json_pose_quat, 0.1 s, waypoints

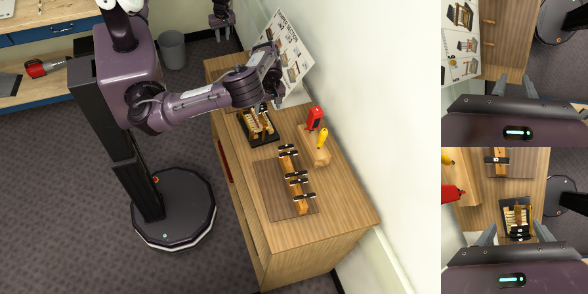R 512 -93 222, 0 1 -100, -100 -4 0, 80. L 447 335 261, 0 0 -100, -100 -6 0, 33. Base. Camera 149 -869 1229, 11 54 -83, 96 -26 -4
{"right": {"position": [0.512, -0.093, 0.222], "rotation": [0.001, -0.721, 0.693, 0.003], "gripper": 0.080}, "left": {"position": [0.447, 0.335, 0.261], "rotation": [0.000, 0.729, -0.685, 0.000], "gripper": 0.033}, "base": [0.000, 0.000, 0.000]}

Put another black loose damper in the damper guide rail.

{"right": {"position": [0.537, -0.178, 0.194], "rotation": [0.002, -0.693, 0.721, 0.001]}, "left": {"position": [0.448, 0.334, 0.260], "rotation": [-0.002, 0.726, -0.688, 0.001]}, "base": [-0.001, 0.000, 0.000]}
